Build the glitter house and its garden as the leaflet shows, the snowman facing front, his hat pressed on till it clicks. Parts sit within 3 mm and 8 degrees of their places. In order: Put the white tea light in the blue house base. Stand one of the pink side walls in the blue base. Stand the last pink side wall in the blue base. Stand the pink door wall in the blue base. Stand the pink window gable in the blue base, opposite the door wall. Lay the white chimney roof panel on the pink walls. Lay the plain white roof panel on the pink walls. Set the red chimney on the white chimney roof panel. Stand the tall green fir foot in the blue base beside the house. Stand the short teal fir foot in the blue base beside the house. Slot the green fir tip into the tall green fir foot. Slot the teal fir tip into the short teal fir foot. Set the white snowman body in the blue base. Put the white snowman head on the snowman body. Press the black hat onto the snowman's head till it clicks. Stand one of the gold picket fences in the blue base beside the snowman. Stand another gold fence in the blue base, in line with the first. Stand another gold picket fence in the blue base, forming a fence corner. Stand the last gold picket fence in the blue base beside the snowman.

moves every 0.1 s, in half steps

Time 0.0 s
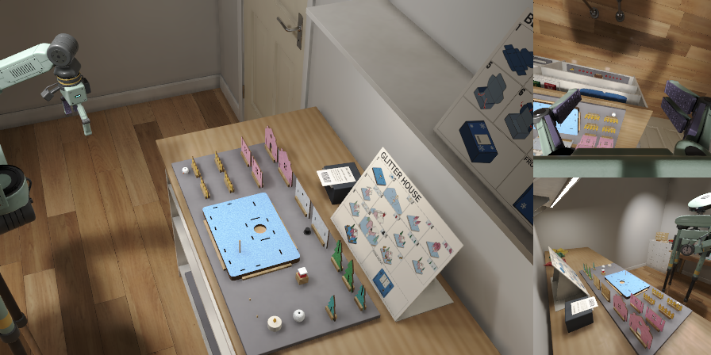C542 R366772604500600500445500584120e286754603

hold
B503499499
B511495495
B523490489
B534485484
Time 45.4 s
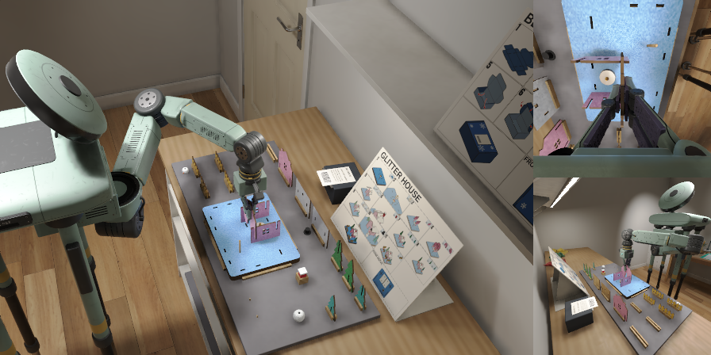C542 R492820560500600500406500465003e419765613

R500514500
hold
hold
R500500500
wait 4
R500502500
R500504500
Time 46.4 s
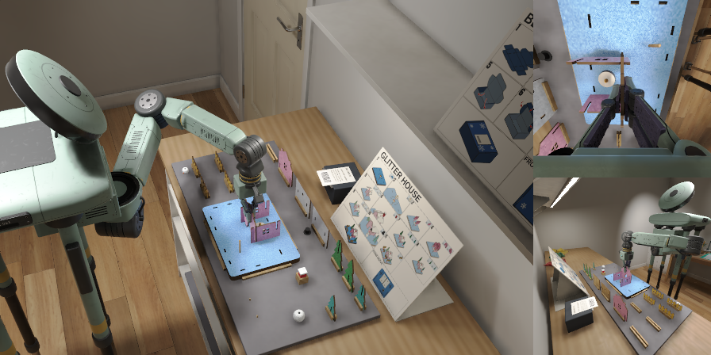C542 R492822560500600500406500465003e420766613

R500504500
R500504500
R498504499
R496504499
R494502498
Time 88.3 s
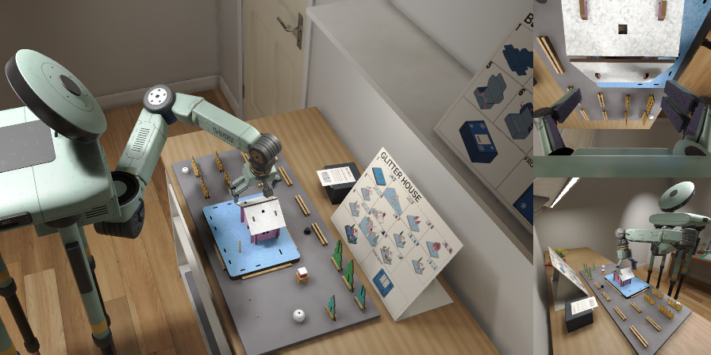C542 R496814577488595530407500464119e428758608

R539476438491500496460
R547506422489500496460
R551522417487500495460
R553524411485500494460
R553522413485500494460
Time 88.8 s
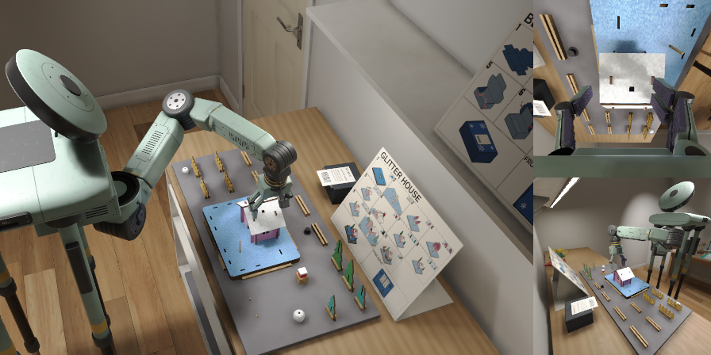C542 R508814556492598520407500464088e444759602

R551522412485502494460
R551522412485502494463
R552522415488500493500
R553522413486500492500
R552522415485500494500
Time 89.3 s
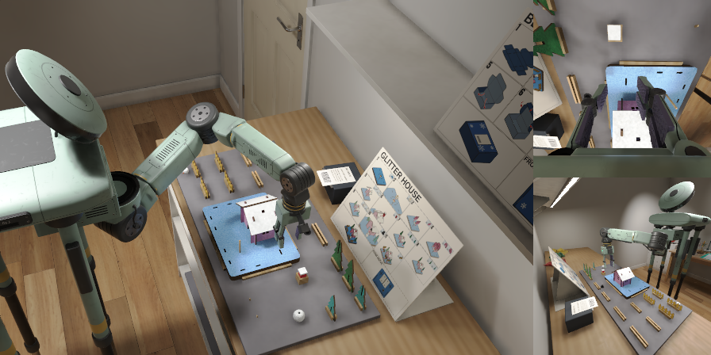C542 R522820533496600508407500464042e461764593

R547530422487500495500
R541538432490500494500
R527540457491500495500
R511536483
R501522498
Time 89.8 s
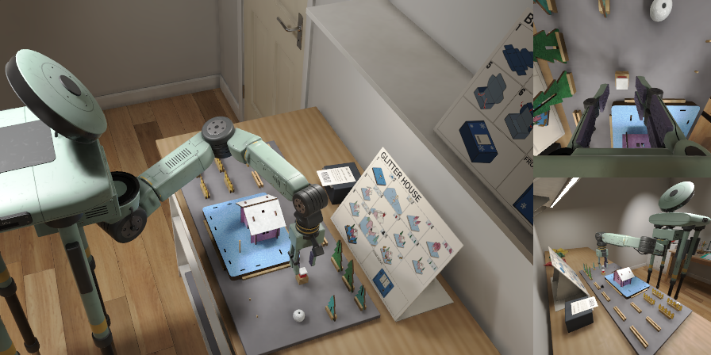C542 R531828519499600500407499464042e471770586

hold
hold
R502500501
hold
hold
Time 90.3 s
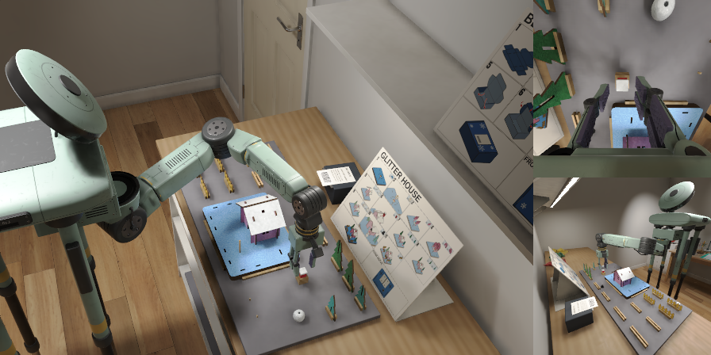C542 R531830519500600500407500464042e471771586

hold
R500514500
R502526501
R502528501
R500522500500502500469
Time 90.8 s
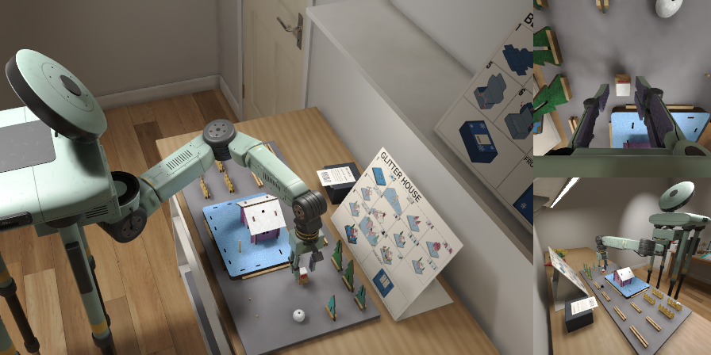C542 R531834519500600500407500464042e471773586

R498514499
hold
hold
hold
hold
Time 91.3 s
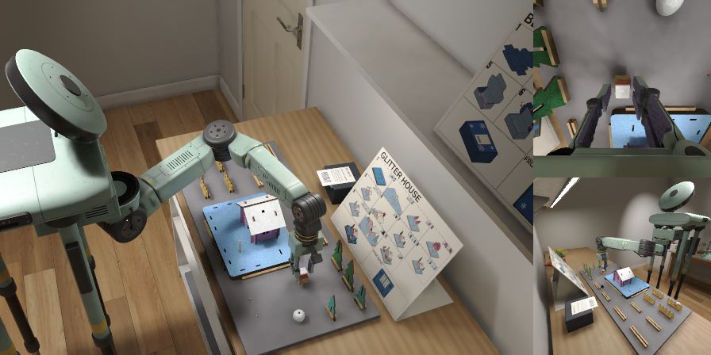C542 R531836519500600500406500465032e471774587

hold
hold
hold
R500488500
R500474500
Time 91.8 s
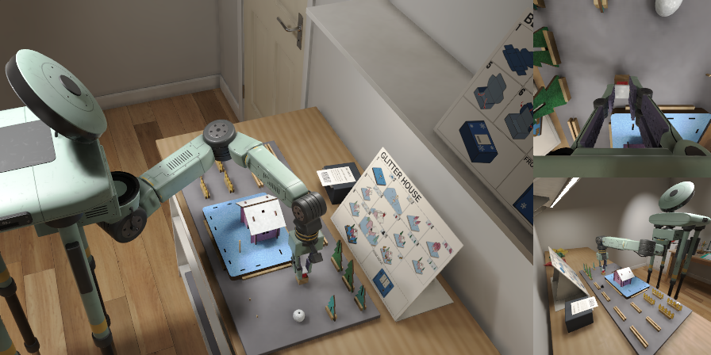C542 R531835519500600500406500465021e471773587

R500466500
R500462500
R502452501
R500444500
R501450498
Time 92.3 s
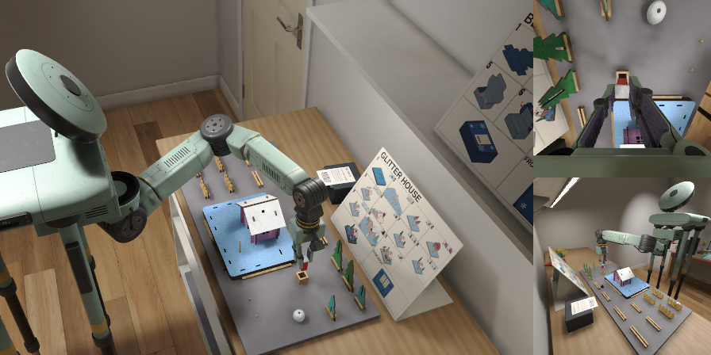C542 R531821519500600500406500465021e470768585

R500466500
R500482500
R500494500
hold
hold
R495488509
